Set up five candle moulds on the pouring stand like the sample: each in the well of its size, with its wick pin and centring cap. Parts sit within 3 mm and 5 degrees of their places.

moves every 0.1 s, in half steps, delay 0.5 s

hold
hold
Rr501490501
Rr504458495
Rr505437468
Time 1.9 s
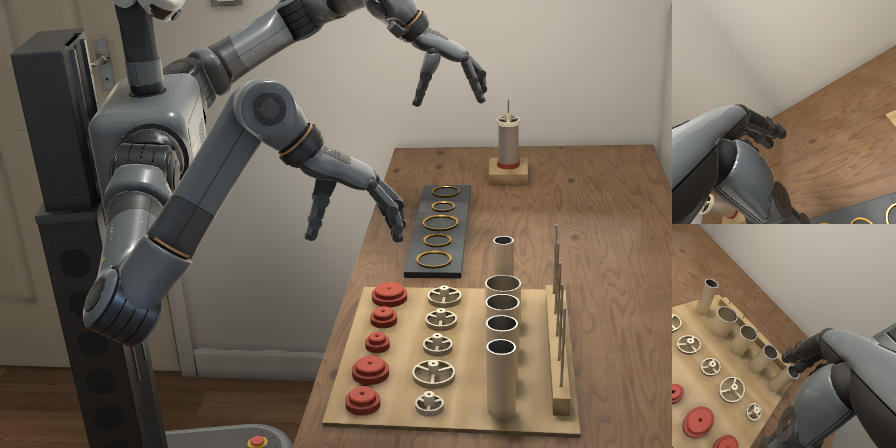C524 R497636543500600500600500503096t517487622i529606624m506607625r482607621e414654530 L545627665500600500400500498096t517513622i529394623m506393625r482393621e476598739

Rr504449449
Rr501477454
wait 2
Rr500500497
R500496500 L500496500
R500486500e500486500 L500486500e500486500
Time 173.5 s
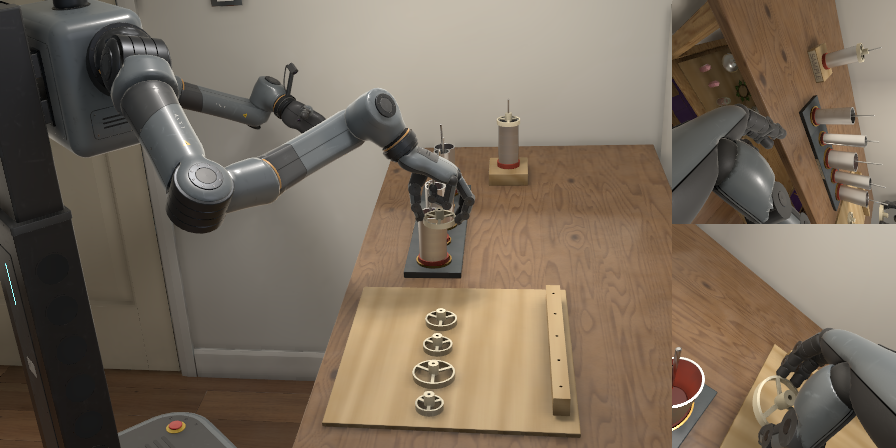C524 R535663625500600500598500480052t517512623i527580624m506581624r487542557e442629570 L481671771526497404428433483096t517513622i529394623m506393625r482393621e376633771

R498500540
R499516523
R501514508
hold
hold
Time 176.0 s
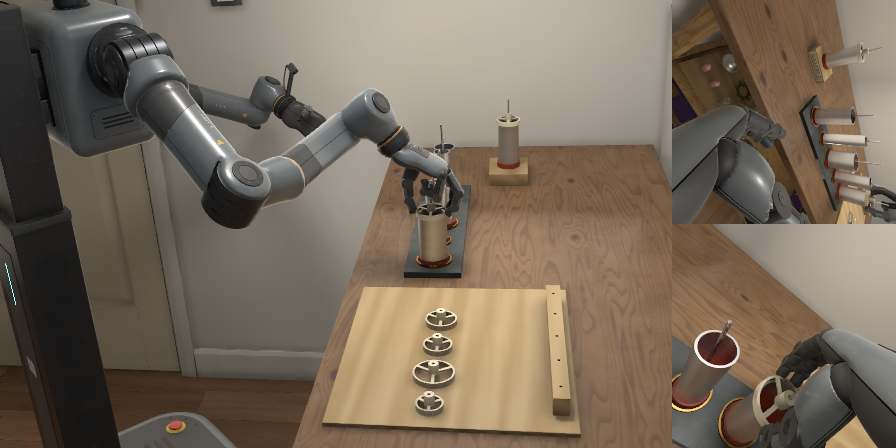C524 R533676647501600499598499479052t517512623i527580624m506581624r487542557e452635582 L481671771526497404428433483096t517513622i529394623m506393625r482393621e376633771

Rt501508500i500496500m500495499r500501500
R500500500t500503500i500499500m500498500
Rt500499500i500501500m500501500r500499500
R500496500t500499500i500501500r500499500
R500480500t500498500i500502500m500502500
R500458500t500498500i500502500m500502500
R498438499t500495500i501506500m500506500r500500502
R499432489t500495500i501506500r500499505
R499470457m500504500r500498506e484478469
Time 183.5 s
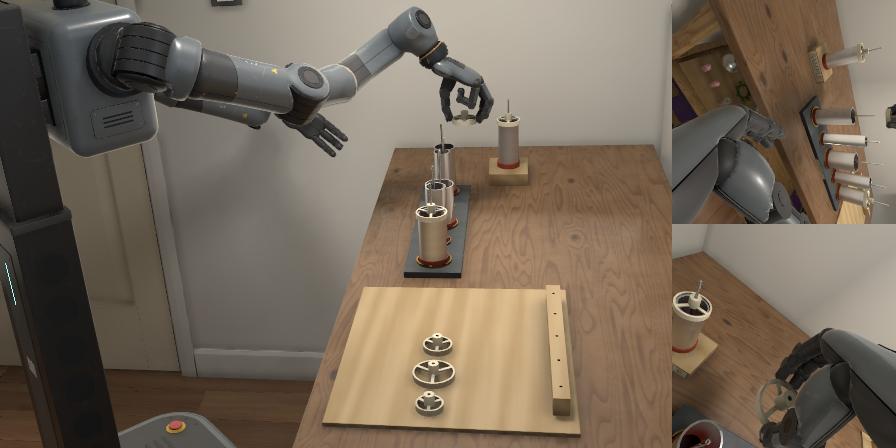C524 R557653723500600500598500480047t517514623i526577625m506578624r486543556e475617658 L481672771526497404428433483096t517513622i529394623m506393625r482393621e376633771

R497502503
hold
hold
R495506503503500500500
R491514505506500499500
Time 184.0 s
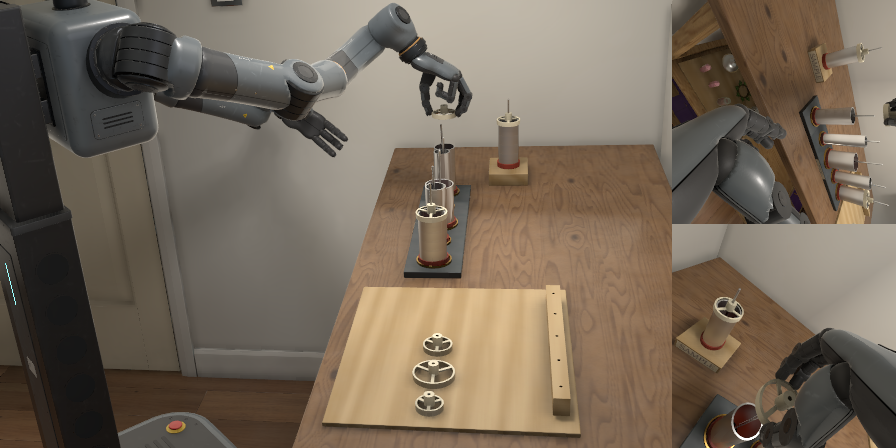C524 R550654731500600500598500480047t517514623i526577625m506578624r486543556e473617662 L481671771526497404428433483096t517513622i529394623m506393625r482393621e376633771

R492522504506502499500
R498526499
R500530500
R501534498
R503536497500502500500
R504536495
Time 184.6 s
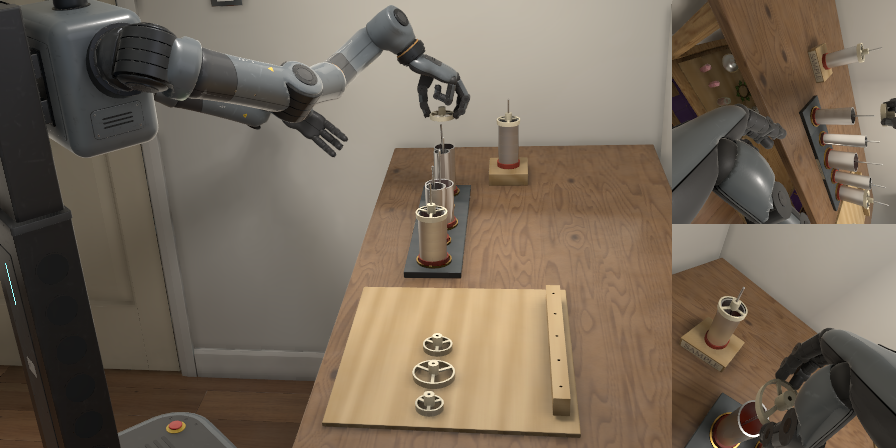C524 R549656732500600503598500480047t517514623i526577625m506578624r486543556e473619661 L481671771526497404428433483096t517513622i529394623m506393625r482393621e376633771

R504536495
R504534495
R503528497
R500522500
R500514500
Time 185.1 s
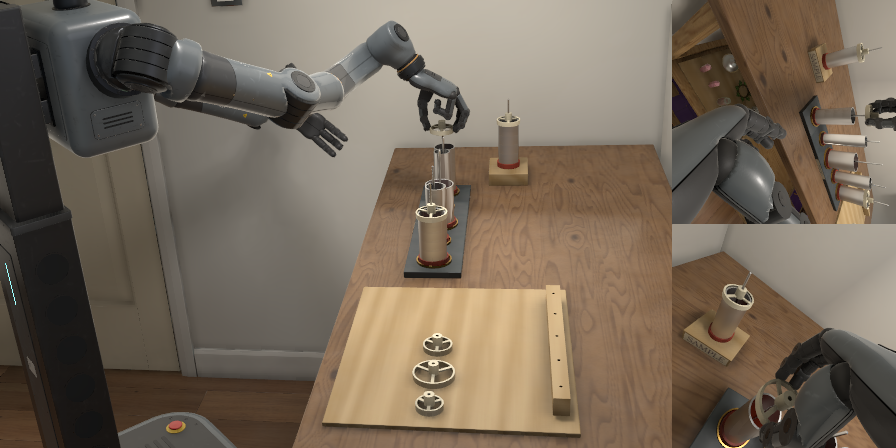C524 R549665732500600503598501478047t517514623i526577625m506578624r486543556e471622662 L481671771526497404428433483096t517513622i529394623m506393625r482393621e376633771

R500508500
hold
hold
hold
Rt501508500i500495500m500496500
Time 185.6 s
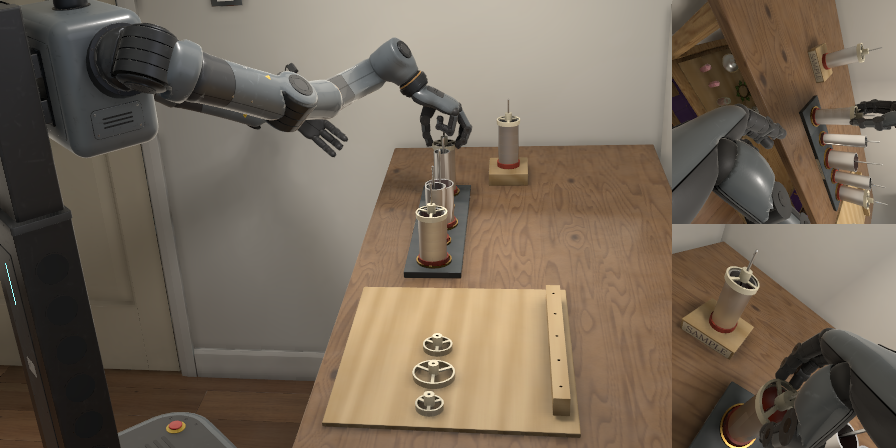C524 R550673731500600503598501478047t517514623i526577625m506578624r486543556e470623663 L481671771526497404428433483096t517513622i529394623m506393625r482393621e376633771

R500498500t500503500i500498500m500499500
Rt500499500i500501500m500501500
R500494500t500499500i500502500m500501500
R500476500t500498500i500502500m500502500
R501456498t500498500i500503500m500503500
R503432497t500495500i501507500m500506500r500499502
R508418491i501507500m500506500r500499505
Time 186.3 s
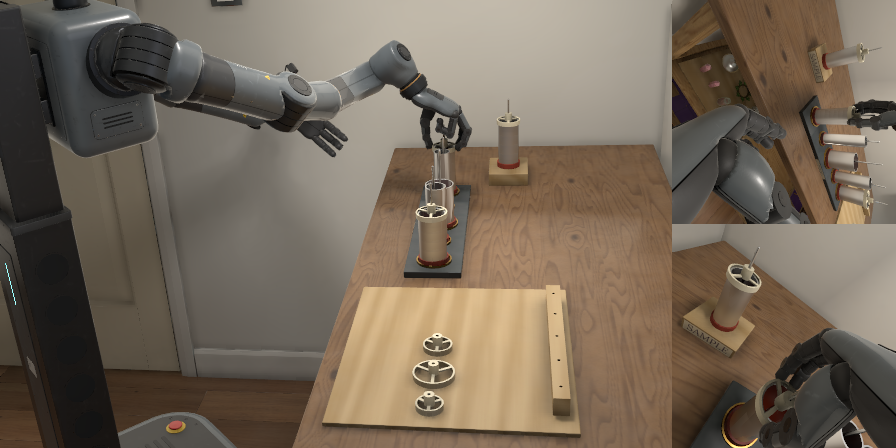C524 R550673731500600503598500478049t517513624i526577625m506579625r486543556e469623663 L481671771526497404428433483096t517513622i529394623m506393625r482393621e376633771

R528430466r500498506
R548458439r500498506
R558486421r500499505e525494451
R554506413e523504441
R539518403r500500502
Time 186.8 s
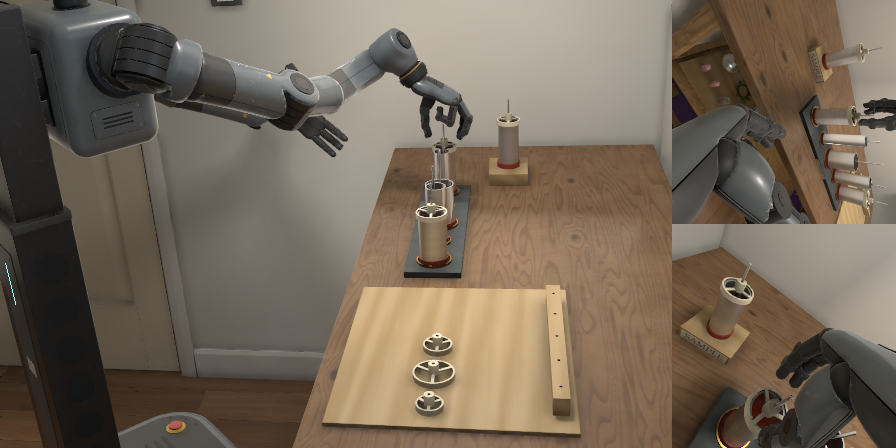C524 R550662731500600504598500478058t516509624i527583625m506584625r487542558e472620661 L481671771526497404428433483096t517513622i529394623m506393625r482393621e376633771

R522520399
R507520397497498500500r500500501
R499520395
R490522396
R488522396
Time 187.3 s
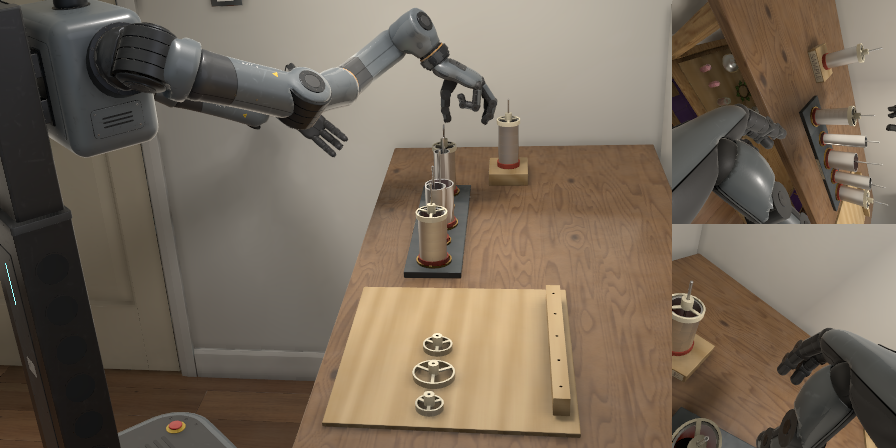C524 R563655712500600503598500478063t516507624i527586625m506587625r487540566e478621646 L481672771526497404428433483096t517513622i529394623m506393625r482393621e376633771

R485522396e477520408
R485520396e473512410
R486520395e469510415
R488522396
R486522398
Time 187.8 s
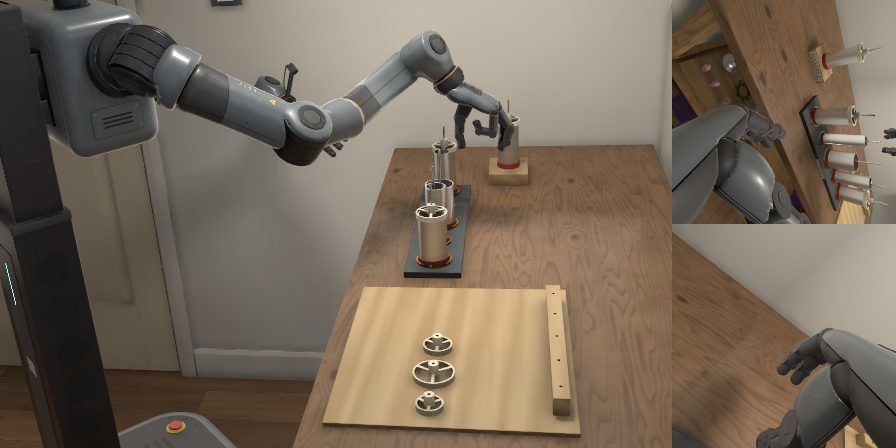C524 R563661684500600502598500479063t516507624i527587625m506587625r487540567e475631622 L481671771526497404428433483096t517513622i529394623m506393625r482393621e376633771

R485520396499500502500
R485520396
R485522396
R485522396
R485522396e456484440
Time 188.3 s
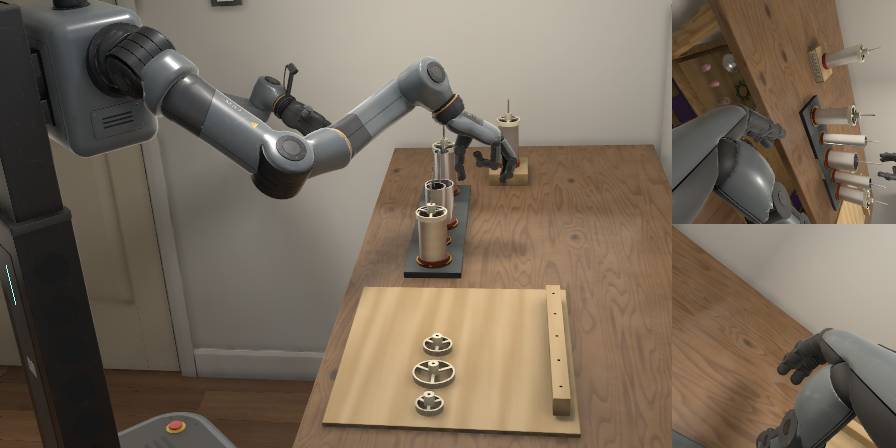C524 R560667655500600502598500479063t516507624i527587625m506587625r487540567e466633598 L481671771526497404428433483096t517513622i529394623m506393625r482393621e376633771

R486520395497500500500
R485520396
R483522398
R482522397
R475522399
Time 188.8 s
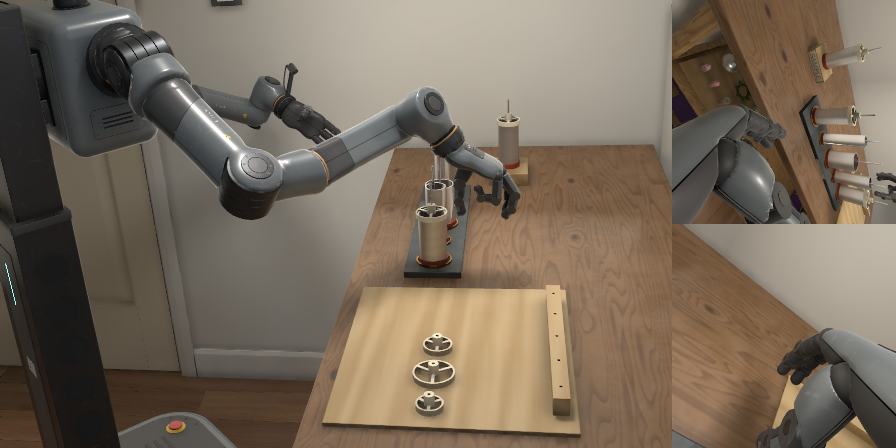C524 R556673627500600502598500480063t516507624i527587625m506587625r487540567e454632580 L481671771526497404428433483096t517513622i529394623m506393625r482393621e376633771

R467520399
R453520406498498499500
R442520416
R434518429
R431520445e432486475
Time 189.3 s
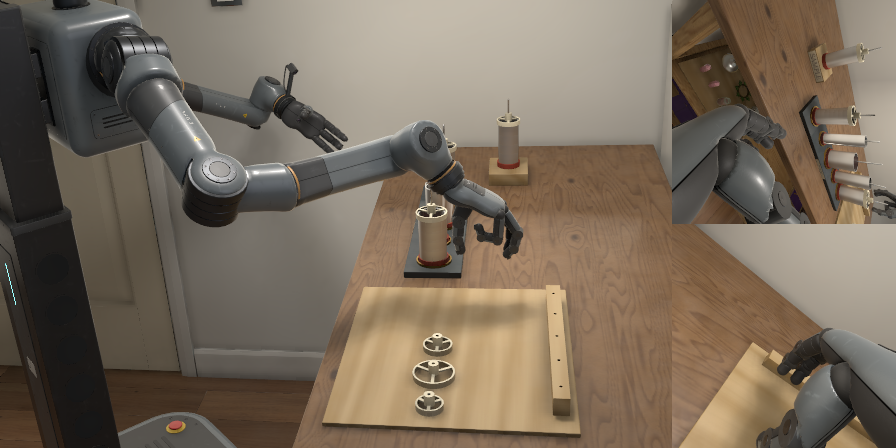C524 R551678599500600501598500480063t516507624i527587625m506587625r487540567e441628569 L481671771526497404428433483096t517513622i529394623m506393625r482393621e376633771

R439528460
R455532470
R474536481
R486534491
R494520498
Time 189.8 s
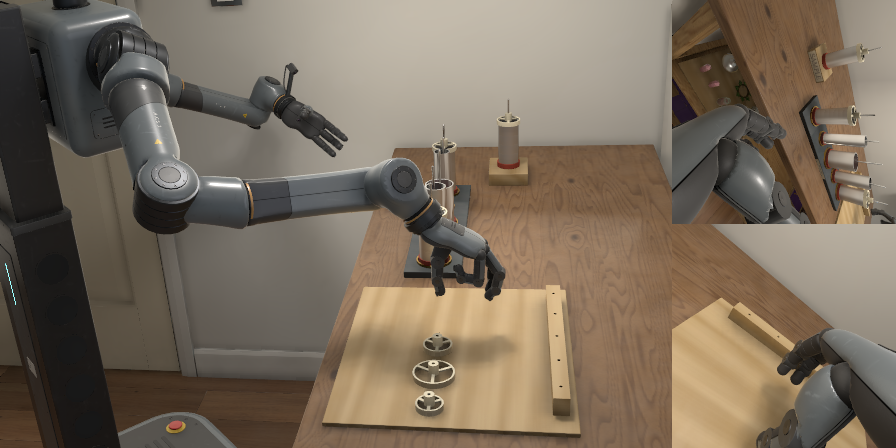C524 R537684576501600500598499481063t516507624i527587625m506587625r487540567e422625561 L481671771526497404428433483096t517513622i529394623m506393625r482393621e376633771

hold
hold
R502516501t500503500i500499500m500497500
R503532503t500505500i500497500m500495500
R502538501m500495500
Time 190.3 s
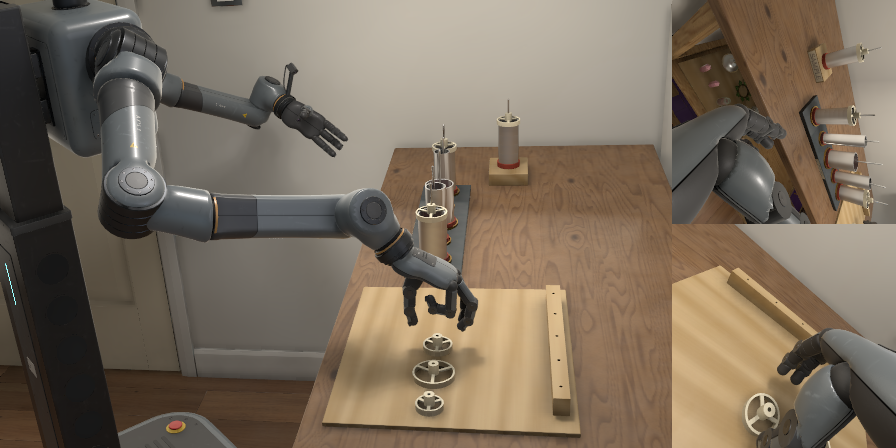C524 R528692570500600500598500481063t516507624i527587625m506587625r487540567e416627560 L481671771526497404428433483096t517513622i529394623m506393625r482393621e376633771

R503532500t500504500i500497500m500495500
R498524499t500504500i500496500m500495500
R500514500t500504500i500496500m500495500
Rt500504500i500496500m500495500
Rt500504500i500495500m500495500
